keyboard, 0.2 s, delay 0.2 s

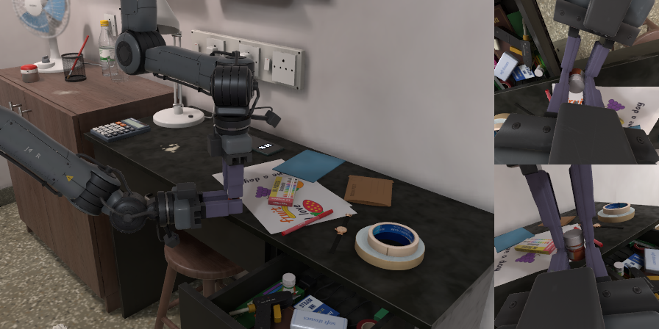R -25 472 855, 98 0 19, 19 0 -98, 27. L -28 439 854, 0 100 1, -30 -1 95, 24. Base. Camera 660, 0 41 91, 100 0 0

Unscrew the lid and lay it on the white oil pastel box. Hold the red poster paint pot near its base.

R> x27 L> q22 x24
